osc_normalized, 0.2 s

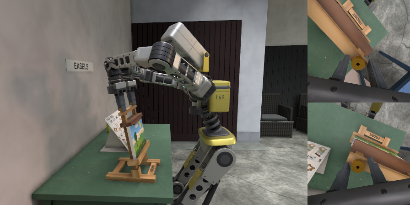R 402 49 1036, -18 3 -98, -49 86 11, 40. L 426 229 1036, -18 2 -98, -50 86 10, 40. Base. Camera 243 1157 1198, 4 -99 -14, -100 -4 -1

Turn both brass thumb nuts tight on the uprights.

[0.001, 0.001, 0.003, 0.001, 0.000, 0.004, 0.26, 0.000, 0.000, 0.000, 0.001, 0.000, 0.004, 0.26, 0.000, 0.000, 0.000]
